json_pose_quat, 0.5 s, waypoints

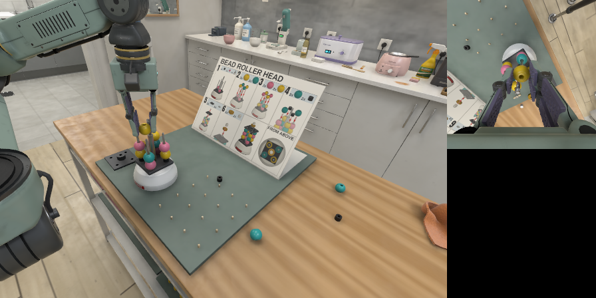R 522 60 207, 0 0 -100, -74 67 0, 26. Base. Camera 241 -349 470, 69 44 -57, 57 -82 6
{"arm": {"position": [0.522, 0.060, 0.207], "rotation": [0.001, 0.406, -0.914, -0.002], "gripper": 0.026}, "base": [0.000, 0.000, 0.000]}

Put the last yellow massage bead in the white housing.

{"arm": {"position": [0.522, 0.060, 0.161], "rotation": [0.001, 0.406, -0.914, -0.001], "gripper": 0.018}}
